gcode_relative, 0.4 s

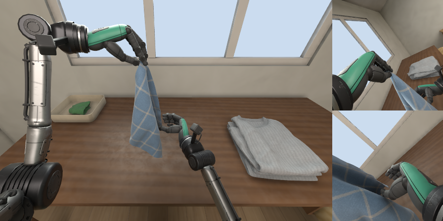R 551 16 1001, 47 88 -9, 88 -47 0, 44, tips 15 17 124, 21 77 125, 4 76 125, -12 78 121, -28 80 110. L 512 64 1254, 23 -63 -74, -26 70 -67, 0, tips 13 -40 124, 22 -48 125, 4 -49 126, -13 -47 121, -28 -48 109. Base. Head 0 32. Camera 122 0 1368, 81 0 -59, 0 -100 0

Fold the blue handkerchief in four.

T1 G91 G1 X0.0 Y0.0 Z0.0 A0.0 B0.0 C0.0 S36.3
T1 M100 (thumb) -0.1 4.3 1.0
T1 M100 (index) 0.0 -4.9 0.0
T1 M100 (middle) 0.0 -4.9 0.0
T1 M100 (ring) 0.0 -4.9 0.0
T1 M100 (little) 0.1 -3.8 0.0
